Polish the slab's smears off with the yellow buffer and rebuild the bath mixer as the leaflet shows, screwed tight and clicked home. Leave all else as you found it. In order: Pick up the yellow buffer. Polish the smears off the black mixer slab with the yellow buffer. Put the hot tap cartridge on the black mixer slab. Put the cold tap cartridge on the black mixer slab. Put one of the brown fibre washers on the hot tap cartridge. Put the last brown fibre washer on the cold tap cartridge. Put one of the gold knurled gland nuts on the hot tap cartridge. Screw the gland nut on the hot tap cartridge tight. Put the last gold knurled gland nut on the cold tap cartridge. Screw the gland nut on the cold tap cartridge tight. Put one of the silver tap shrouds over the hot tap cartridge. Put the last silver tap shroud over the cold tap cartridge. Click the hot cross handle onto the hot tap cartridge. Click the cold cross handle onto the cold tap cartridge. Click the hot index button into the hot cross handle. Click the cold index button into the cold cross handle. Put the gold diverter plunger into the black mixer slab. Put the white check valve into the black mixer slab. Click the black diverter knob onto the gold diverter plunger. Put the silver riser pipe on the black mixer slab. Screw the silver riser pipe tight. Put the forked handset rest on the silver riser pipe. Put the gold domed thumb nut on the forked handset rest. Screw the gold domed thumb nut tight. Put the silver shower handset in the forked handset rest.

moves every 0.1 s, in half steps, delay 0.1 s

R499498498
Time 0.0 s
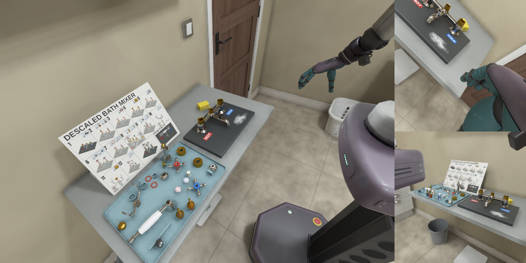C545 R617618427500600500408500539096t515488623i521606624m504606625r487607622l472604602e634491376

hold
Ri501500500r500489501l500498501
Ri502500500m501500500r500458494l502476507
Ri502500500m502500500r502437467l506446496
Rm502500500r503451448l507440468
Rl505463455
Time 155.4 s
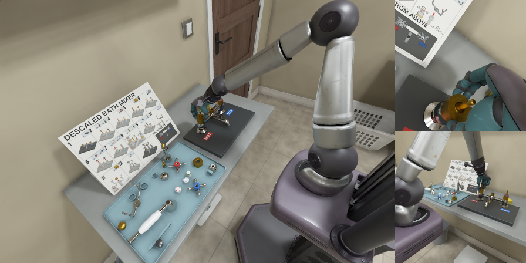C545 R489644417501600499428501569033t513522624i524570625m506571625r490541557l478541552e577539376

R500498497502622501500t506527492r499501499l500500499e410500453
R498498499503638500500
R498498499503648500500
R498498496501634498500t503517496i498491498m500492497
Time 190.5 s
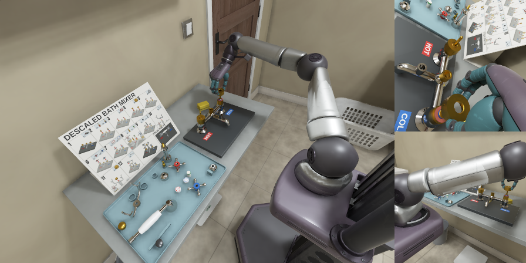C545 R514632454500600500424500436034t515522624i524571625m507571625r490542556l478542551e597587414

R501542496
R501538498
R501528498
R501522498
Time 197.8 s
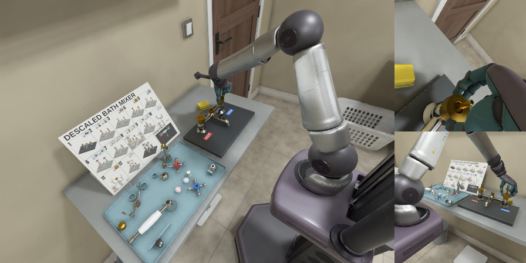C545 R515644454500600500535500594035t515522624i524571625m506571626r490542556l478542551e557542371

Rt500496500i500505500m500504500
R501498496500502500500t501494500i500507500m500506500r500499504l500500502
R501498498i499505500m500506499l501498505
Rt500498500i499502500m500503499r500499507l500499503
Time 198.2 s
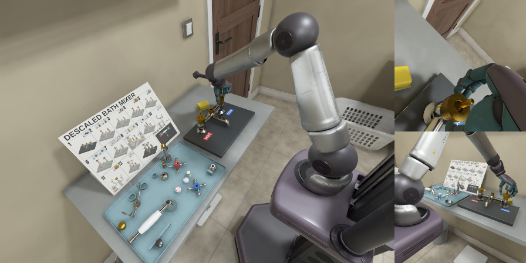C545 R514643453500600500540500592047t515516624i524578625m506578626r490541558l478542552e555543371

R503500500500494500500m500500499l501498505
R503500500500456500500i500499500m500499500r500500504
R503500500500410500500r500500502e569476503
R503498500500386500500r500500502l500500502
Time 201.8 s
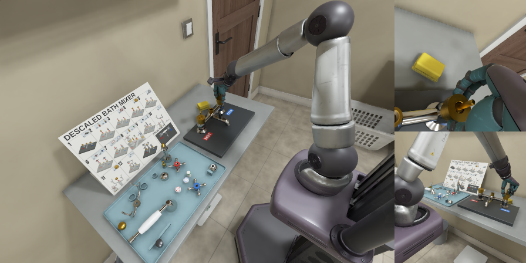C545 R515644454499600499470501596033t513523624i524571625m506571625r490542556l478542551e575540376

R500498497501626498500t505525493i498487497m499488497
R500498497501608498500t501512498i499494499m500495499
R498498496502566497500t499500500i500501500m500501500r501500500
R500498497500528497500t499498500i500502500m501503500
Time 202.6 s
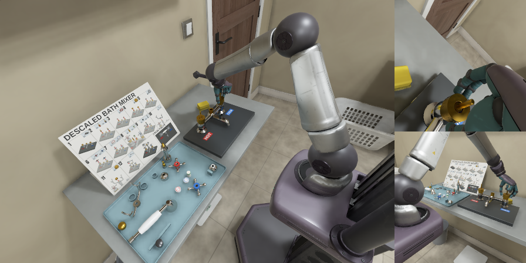C545 R514644454500600500540500592046t514516624i524577625m506577625r491542557l478541551e555543371

R501498498500498500500t501500500l501498504
R501498498500464500500r500500502l501498503
R501500498500416500500r500500502l501499503
R504500498500388500500r500500502l500500502
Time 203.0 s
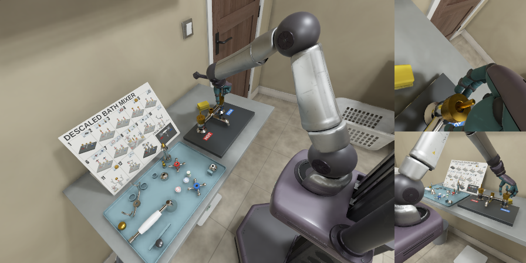C545 R514644453500600499530501595048t515515624i524578625m506578625r490541562l479538557e556543371

R504498498502386501500r500500502
R503498500502396501500r500500502l500500502e611498543
R503500500502402501500r500500502
R502500501502404501500
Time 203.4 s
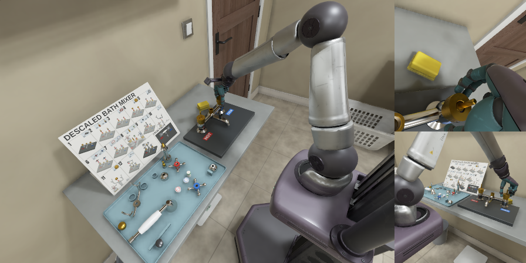C545 R514644453501600499467501594048t515515624i523578625m506578625r490541565l479539559e570539374

R502496501500404503500
R502494501500400503500
R503490502499392504500e670646614
R503490502499380504500e641678612
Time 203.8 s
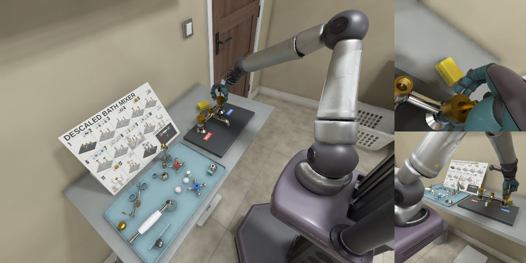C545 R514645453502600499421502561048t515515624i523578625m506578625r490541566l479539560e595548389

R504490505499368504500e589692607
R505492504499358504500t500505500i500495500m500495500e519680596
R504496501498350503500e453652583
R504500498498352503500t500505500i500495500m500495500
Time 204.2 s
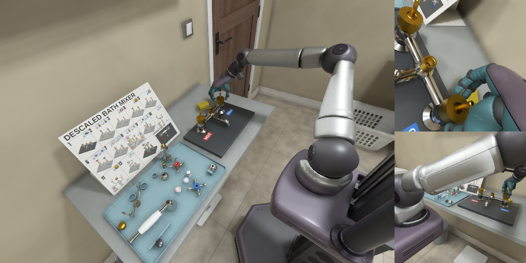C545 R514644454501600501401501490043t515517624i523575625m506576625r490541566l479539560e612577407

R501500496498390503500t500504500i500495500m500495500
R501500496497438500500t500504500i501500500m500495500
Rt500499500i500501500m500498500
Rt500509498i499495499m500497499r500500499l500501499
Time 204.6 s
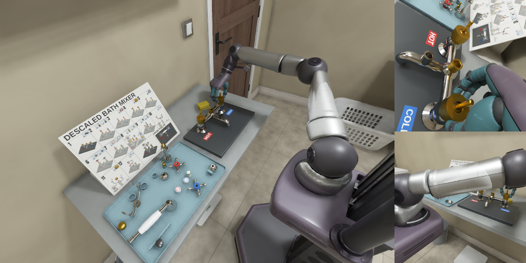C545 R514644454500600500423500436037t515520625i524574626m506571626r490541566l479539560e599592415

Rt501520495i499489498m500491497r500500497l501500497
R502498497500500500500t501520495i499489498l501500497
R501498496500522500500t502520495i499488497m500489496r500500497l501500497
R501498496500568500500t502520495r500500497l501500497e568468477
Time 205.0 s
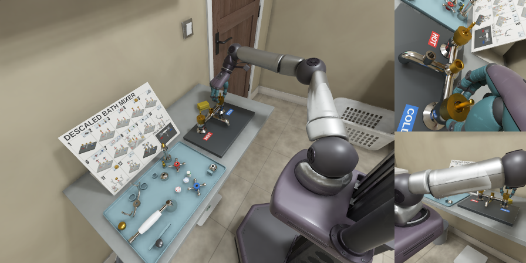C545 R515644454500600500423500436035t515522624i524572625m506571625r490541563l479539557e598592415

R501498496501614498500t502521495
R502498497502642501500t503524493i498488497m499488496r500500497l500500498
R502498494502646501500t504527492i498487497m499487496l500500498e550360420
R502500494500640503500t504528492i498486497r500501497
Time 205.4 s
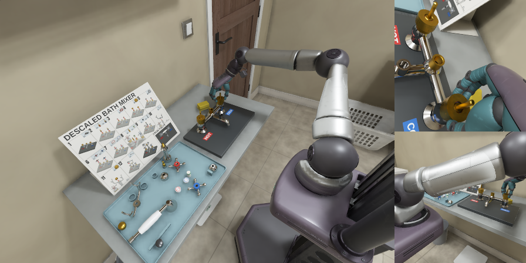C545 R515644454502600500400502493034t514522624i524571625m506571625r490540560l479539554e610582409

R499500494500630503500l500501498
R499500494502616501500r500501498
R501500496502606501500t505528491m500486495l500501499
R501500496502598501500
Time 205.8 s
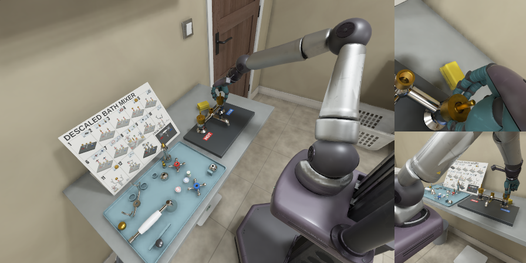C545 R515644454501600499422501562034t512522624i524571625m506571625r490541557l479540552e603555394

R501500496502596501500t507528492r499501499l500501499
R501498496502596501500e349456414
R501498496503596500500
R500498497501604498500
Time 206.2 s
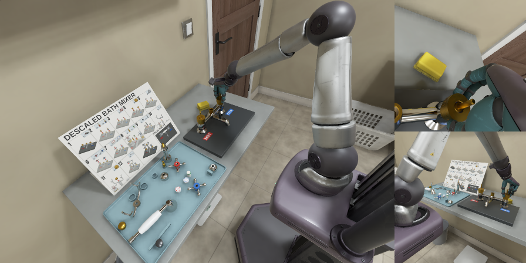C545 R515644454500600499466501594034t514523624i524571625m506571625r490542556l478541551e577540377

R498498496501622498500
R498498496501618498500t502516497i499492499m500492498
R498496496501582498500t499502500i500499500m500499500
Rt499498500i500502500m500502500
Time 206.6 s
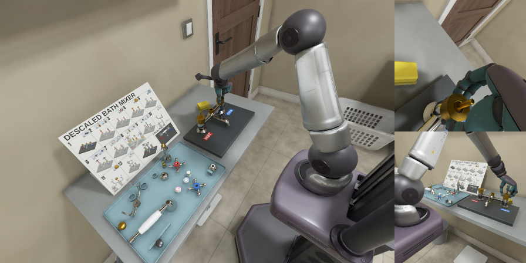C545 R515644454499600500530501595035t515522624i524572626m506571625r490542556l478541551e558541371

R500498497t500496500i500504500m500503500
Rt501493500i500506500m500506500r500499502l500499501
Ri499506500m500506500r500499504l500499503
Rt501497500i500502500m500503500l501498506
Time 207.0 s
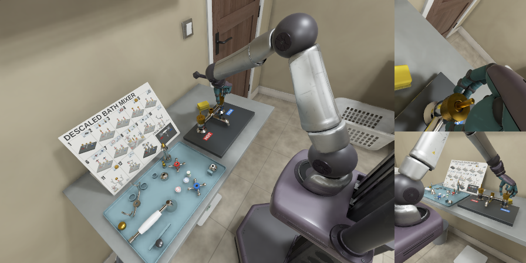C545 R514644453500600500540500592046t514517624i524577626m506577626r490541557l478540551e554543371

Rr500499506
R501500498500478500500e519494502
R503500500500430500500r500499505l500501503
R503500500500394500500r500500502l500500502
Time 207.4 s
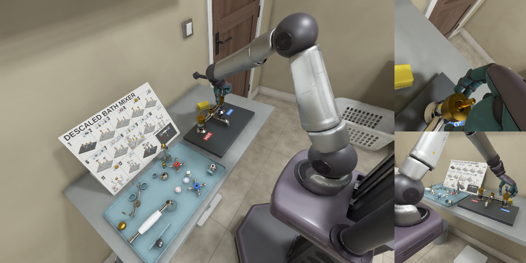C545 R514644453500600499534501594049t515515624i524579626m506579626r490540564l479539557e555543371

R504498498502386501500r500500502
R501498498502392501500l501500501
R501498498502400501500e624510558
R502498501502404501500
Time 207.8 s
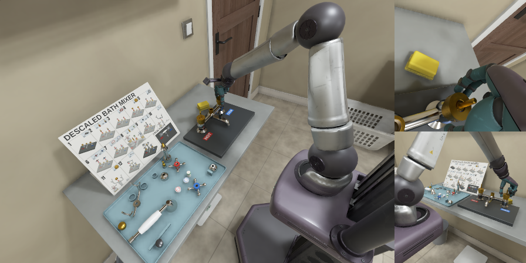C545 R514645453501600499471501596049t515515624i524578626m506579626r490540566l479539559e569539373

R502498501500406503500
R502494501500406503500
R502492501499396504500
R503490502499386504500
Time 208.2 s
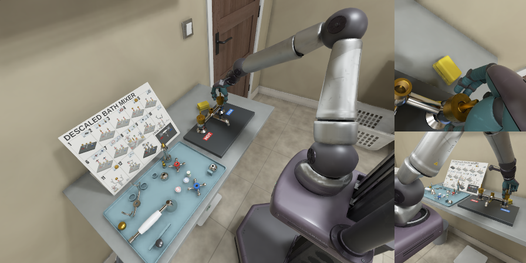C545 R514645453502600500425502566049t515515624i524578626m506579626r490540566l479539559e593547387

R504490505499374504500
R504492505499362504500
R503496502499352504500t500505500i500494500m500495500e480668591
R501498498498346503500
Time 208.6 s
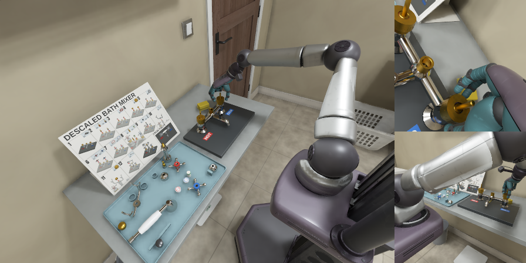C545 R515644454502600501400502499048t515515624i524578626m506578626r490540566l479539559e612574405

R501500496498372503500t500505500i499494500m500495500
R501500493497420500500t500504500i499498500m500495500
Rt500504500m500495500
Rt500499500m500494500
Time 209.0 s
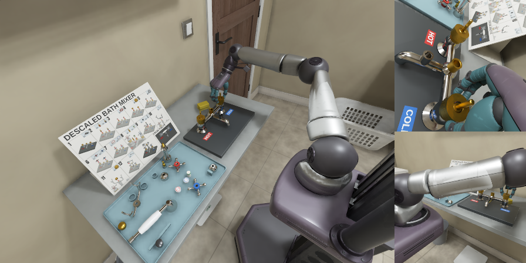C545 R514644454500600500422500437038t515520625i523573626m506572626r490540566l479539559e600591415

Rt500510498i500493498m500495498r500500499l500500499
R501500498t502521495i499487497m500491496r500500497l500500497
R501500498500508500500t503530491i499485496m500487494
R501498498500550500500r500500497l501500497e552484485
